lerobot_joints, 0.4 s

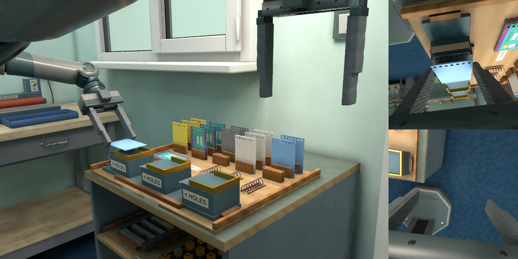R joints 120 46 -107 114 -69 87 -115, 529 -232 290, 0 0 -100, 0 -100 0, 128. L joints 80 71 -94 89 133 -68 93, 561 379 107, -1 -71 -71, 100 -1 0, 74. Torso joints 709. Base. Camera 42 -500 360, 67 71 -23, 72 -69 -3
{"right_j1.pos": 120.3, "right_j2.pos": 45.7, "right_j3.pos": -107.0, "right_j4.pos": 114.1, "right_j5.pos": -69.0, "right_j6.pos": 86.6, "right_j7.pos": -115.3, "right_grip.pos": 100, "left_j1.pos": 80.1, "left_j2.pos": 70.9, "left_j3.pos": -94.1, "left_j4.pos": 89.0, "left_j5.pos": 133.4, "left_j6.pos": -67.5, "left_j7.pos": 93.1, "left_grip.pos": 57, "t1.pos": 709.2, "forward.pos": 0.0, "left.pos": 0.0, "turn_left.pos": 0.0}

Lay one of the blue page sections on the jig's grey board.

{"right_j1.pos": 120.3, "right_j2.pos": 45.7, "right_j3.pos": -107.0, "right_j4.pos": 114.1, "right_j5.pos": -69.0, "right_j6.pos": 86.6, "right_j7.pos": -115.4, "right_grip.pos": 100, "left_j1.pos": 81.0, "left_j2.pos": 70.8, "left_j3.pos": -94.5, "left_j4.pos": 90.2, "left_j5.pos": 131.3, "left_j6.pos": -67.3, "left_j7.pos": 95.3, "left_grip.pos": 56, "t1.pos": 709.3, "forward.pos": 0.0, "left.pos": -0.1, "turn_left.pos": 0.0}
